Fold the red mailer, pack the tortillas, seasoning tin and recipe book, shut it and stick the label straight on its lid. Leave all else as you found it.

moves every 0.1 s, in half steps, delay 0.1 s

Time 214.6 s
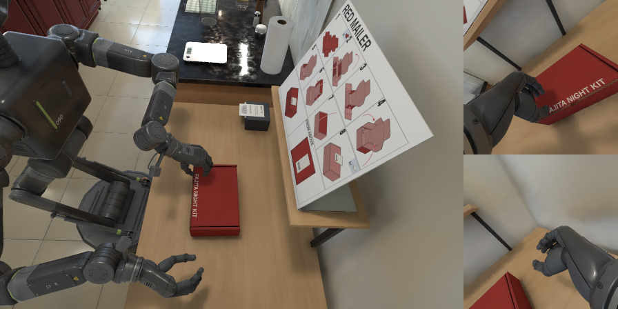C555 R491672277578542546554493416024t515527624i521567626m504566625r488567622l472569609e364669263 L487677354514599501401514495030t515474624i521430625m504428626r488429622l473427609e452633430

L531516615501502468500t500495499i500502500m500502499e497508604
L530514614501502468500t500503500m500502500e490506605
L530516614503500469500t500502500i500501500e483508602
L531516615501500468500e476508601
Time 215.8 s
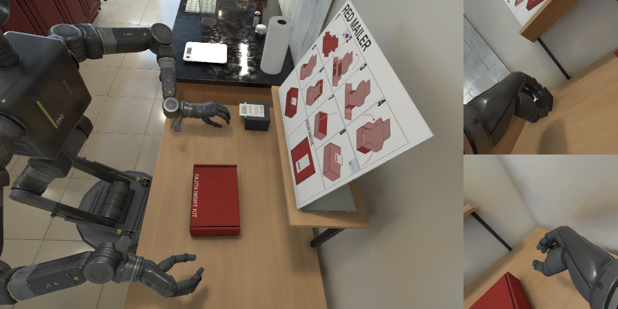C555 R491672277578542546554493416024t515527624i521567626m504566625r488567622l472569609e364669263 L508687421572570504430572499028t515474624i521431625m504431625r488431622l473429609e437638487

L533518611501502468500e459512543
L528514594502500472500e470510528
L521510571501500478500
L511504540
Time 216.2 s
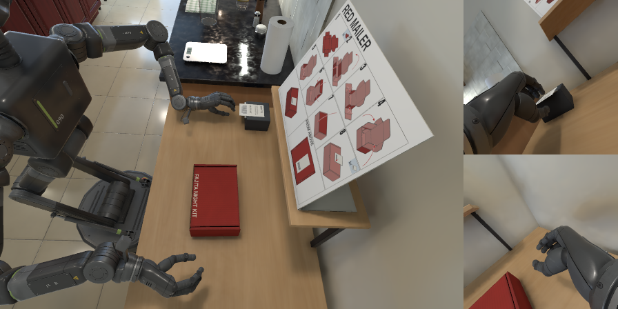C555 R491672277578542546554493416024t515527624i521567626m504566625r488567622l472569609e364669263 L514690442584554504446584501028t515474624i521431625m504431625r488431622l473429609e429640496

hold
hold
hold
hold
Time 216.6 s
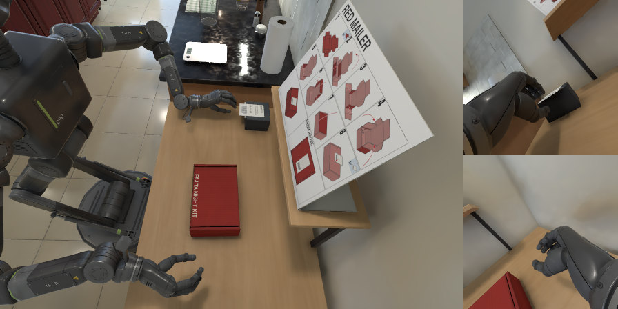C555 R491672277578542546554493416024t515527624i521567626m504566625r488567622l472569609e364669263 L515690445586551504449586501028t515474624i521431625m504431625r488431622l473429609e427640497

L500500500
L513500499499500497500t500499500i500501500r500502500l500502500
L536500499t500495499i500504499m500501500
L554500498499500497500t500497500i500504500m500504500r500503500l500504500
L556500497i500502500m500501500e526500472
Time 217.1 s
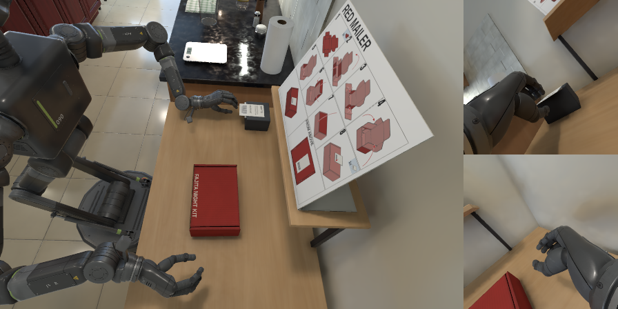C555 R491672277578542546554493416024t515527624i521567626m504566625r488567622l472569609e364669263 L518690445587550504450587501026t515473624i521433625m504432625r488433622l473430609e428641495

L542498499t500501500m500501500r500502500
Lt500499500i500501500
Lt500493499i500504499m500502500
Lt500501500i500501500m500500501
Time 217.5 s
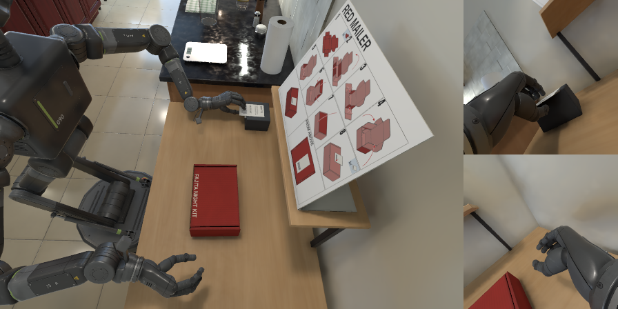C555 R491672277578542546554493416024t515527624i521567626m504566625r488567622l472569609e364669263 L527690444587550504450587501023t515471624i521435625m504433625r488435622l473433609e432641491

Lt500497500i500502500m500502500r500505500l500505500
Lt500501501m500502500r500502500l500502500
Lt500498501i500504501m500506500r500505500l500505500
Lt500497500i500504500m500505500r500505500l500505500
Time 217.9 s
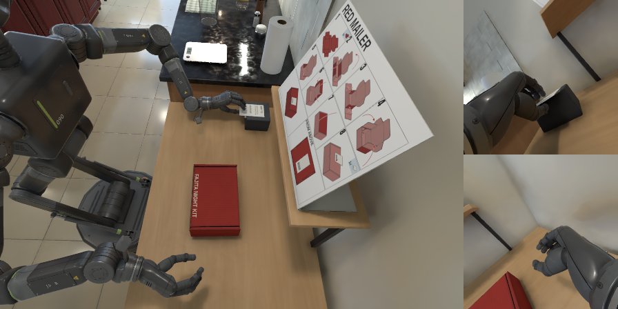C555 R491672277578542546554493416024t515527624i521567626m504566625r488567622l472569609e364669263 L527690445587550504450587500018t515469624i521437625m504435625r488438622l473436609e432641491

Lt500496500i500505500m500505500
Lt500495500i500507500m500506500r500505500l500506500
Lm500505500r500505500l500506500
Lt500496500i500506500m500506500r500505500l500506500
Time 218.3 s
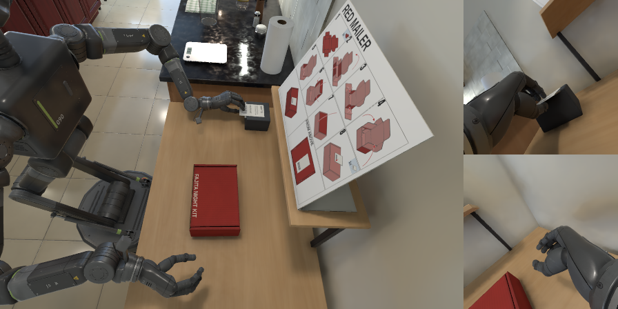C555 R491672277578542546554493416024t515527624i521567626m504566625r488567622l472569609e364669263 L527690445587550504450587500008t515465624i521443626m504442626r488443622l473441610e432641491

Lt500495500i500505499m500506500r500504500
Lt500498500i500503499m500501500r500504500l500503500
Lt500493498i499505498m500501499r500504500l500504500
Lt501488495i499508497m500502498
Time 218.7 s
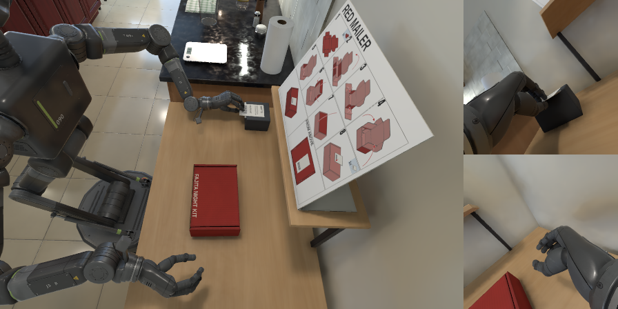C555 R491672277578542546554493416024t515527624i521567626m504566625r488567622l472569609e364669263 L527690445587550504450587500002t515463625i521447626m504447626r488449622l473447610e432641491

Lt501485494i499509496r500503499
Lt501487495m500503498r500504498
Lt501487495i499510496m501504498
Lr501504498
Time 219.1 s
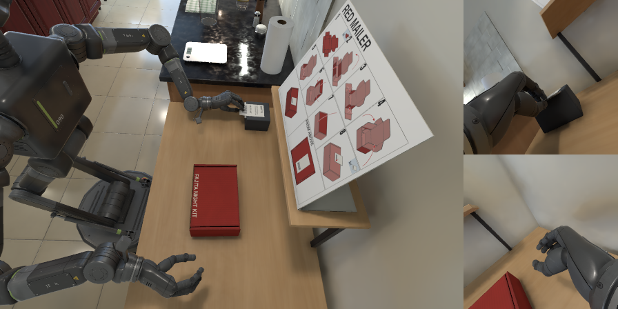C555 R491672277578542546554493416024t515527624i521567626m504566625r488567622l472569609e364669263 L527690445587549504451587501000t515460624i521447626m504447625r487450622l473450610e432641491

hold
hold
R503498503495492502500t500499500m500501500r500501500l500501500 L497490501
R507496508488484501500t500497500i500502500m500503500r500503500l500503500 L497474501
R511494509481476503500 L493458501
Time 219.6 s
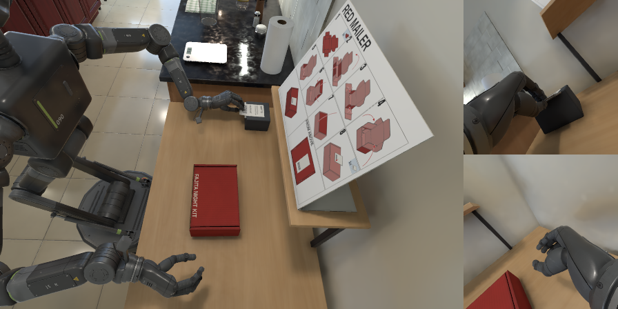C555 R491672277576544548556491418025t515527624i521567626m504567625r488567622l472569609e364668262 L527689445587549504451587501000t515460624i520448625m505448625r487450622l473450610e432641492

R512494512477470503500 L488448501
R513492515476466505500t500498500i500502500m500502500r500502500l500502500 L484442502
R513492515476466505500t500498500i500502500m500502500r500502500l500502500 L484442502e487470523
R514494513474466504500t500497500i500503500m500503500r500503500l500503500 L487450501e489472519
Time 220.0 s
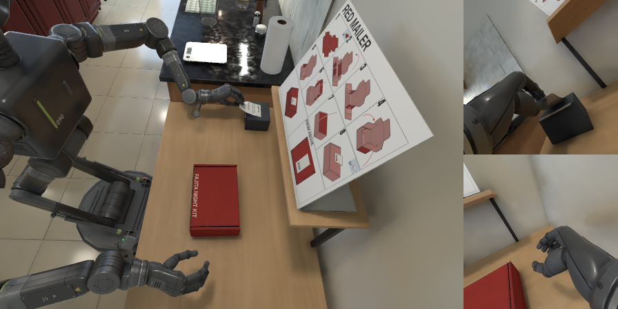C555 R494672280565553555572482433031t515524624i521569626m504570625r488570622l472572609e367655255 L525679445587550504450587500000t515459623i520449625m505448625r488453621l473450610e430637496

R514494513474466504500m500502500r500502500 L488460501e491476516
R515492511476466505500t500497500i500503500m500503500r500503500l500503500 L487460501
R513494510478470505500t500499500i500501500m500501500r500501500l500501500 L484456502
R512494512476470505500t501496500i500504500m500503500r500503500l500503500 L480456480
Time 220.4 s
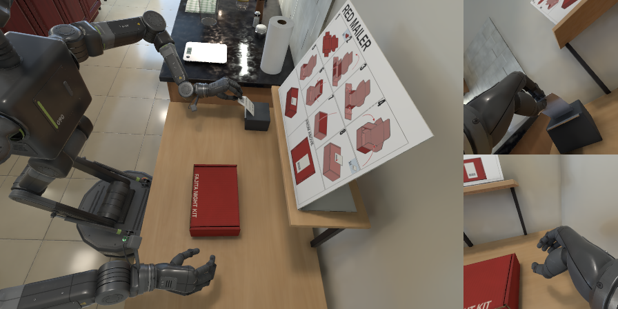C555 R496671283550564559585474455037t514521624i521573626m504573625r488573622l472575609e374640250 L522671445587550504450587500000t515459623i520449625m505448625r488453620l473450610e428632499

R512494517476468505500t501499500i500501500m500500499r500501500l500501500 L474460451
R515492520476464505500t500496500i500504500m500504500r500504500l500504500 L473474420e532498468
R515494520476464505500t500499500i500501500m500501500r500501500l500501500 L477488406e546504451
R516494518474464504500t500495500i500504500m500505500r500504500l500504500 L478498398e552514438
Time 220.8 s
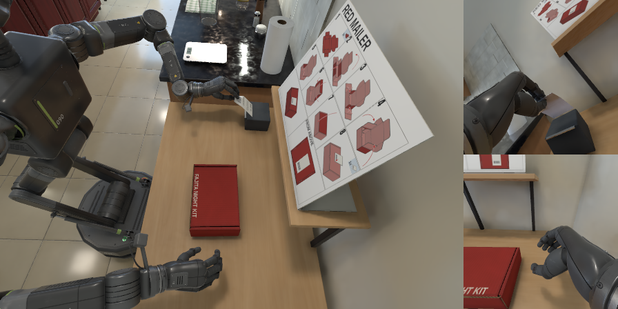C555 R498671285538573557593472475041t515519624i521575626m504574625r488575622l472577609e381638250 L519664436587550504450587500000t515459623i520449625m505448625r488453620l473450610e429631498

R514496517474464504500t500499500i500501500m500501500r500501500l500501500 L477502400e549522434
R516490518474466504500t500495500i500504500m500505500r500505500l500505500 L477500400e547522429
R513492519474466504500t500499500i500501500m500501500r500501500l500501500 L476500402501500498500e545520424
R513492519474466504500t500495500i500505500m500504500r500505500l500505500 L476498402e541520420
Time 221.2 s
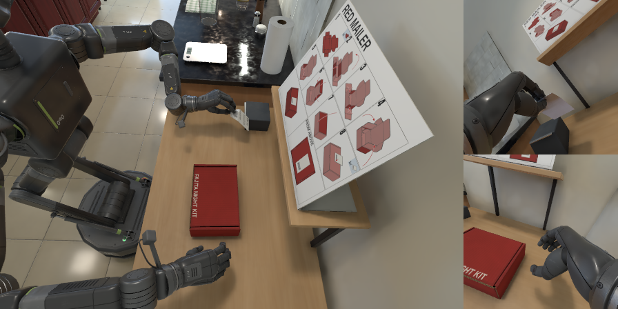C555 R501671288521584550596473506049t515515624i521579626m504579625r488580622l472582609e390640254 L514665414587550504450587501000t515459623i520449625m505448625r488453620l473450610e439634485

R513494519474466504500t500499500i500501500m500501500r500501500l501500500 L476498402e536522415
R515494520474466504500t500495500i500505500m500504500r500504500l501504500 L476500402e533522412
R515494520474466504500r500503500 L476500402500498500500e528522409
R515494520474466504500m500503500l500503500 L476500402e523520405
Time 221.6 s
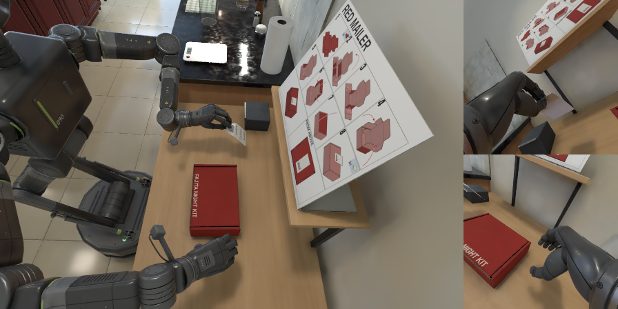C555 R504670291508592538592479533056t515511624i521582626m504582625r488583622l473585609e400640258 L510665394587549504451587501000t515459623i520449625m505448625r488453620l473450610e447638469

R513492519474466504500 L478498402e518516407
R512496521474466504500 L476500402e512518405
R514492522474466504500 L477498400500500500500e507518402
R514494522476466505500 L476498402t502489496r500499500e501516402
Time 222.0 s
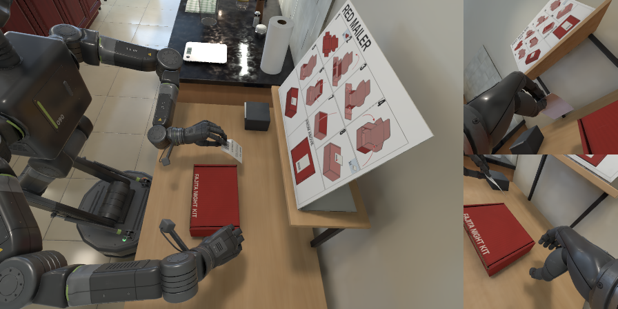C555 R507670294498597522582489556060t515509624i521584626m504584625r487585622l473587609e411637265 L506665374587549505451587500000t515459623i520449625m505448625r488454620l473450610e451642451

R512494521476466505500 L476500403e496514402
R512496521474466504500 L476498402500500500500e490514401
R512494521474466504500 L476498402e477528404
R512494523474468504500 L476498402e464548409
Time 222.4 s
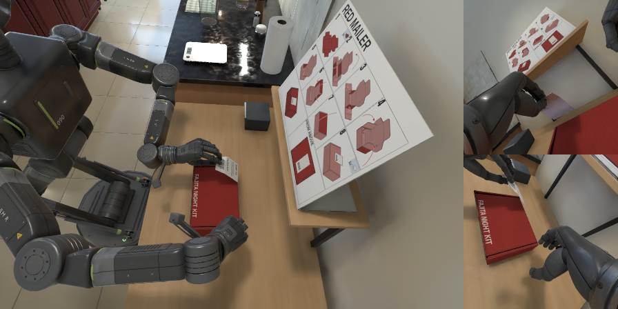C555 R509670297492600504567502574060t515509624i521584626m504584625r487585622l473587609e422633273 L502666354587549506451587501000t515459623i520449625m505448625r488453620l473450610e450645431

R510494522474468504500 L476500403500500500500e451560410
R509496519477470503500 L480498414e449554418
R508494517483476503500 L484496434e455536434
R504496511488484501500 L489498460e471520456
